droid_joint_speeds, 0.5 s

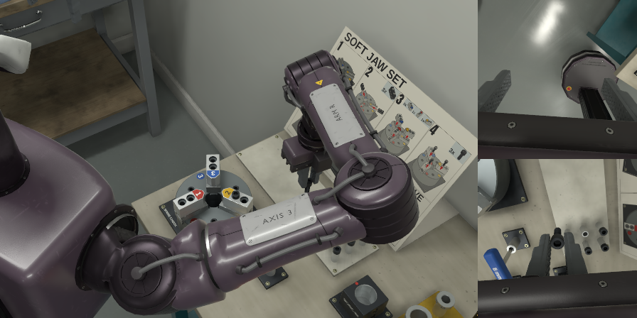R joints 119 48 -122 100 -77 17 85, 495 -267 1039, 0 0 -100, 81 -58 0, 16. L joints -25 145 26 89 -78 48 120, 495 345 1214, 0 0 -100, 0 -100 0, 110. Torso joints 778. Base. Camera -191 -500 1973, 55 31 -78, 51 -86 1

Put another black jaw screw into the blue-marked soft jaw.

[-0.02, -0.66, 0.16, 0.15, 0.22, 0.12, 1.40, 1.00, 0.01, 0.00, 0.00, 0.00, -0.01, 0.01, -0.01, 0.00, -0.003, 0.000, 0.000, 0.000]
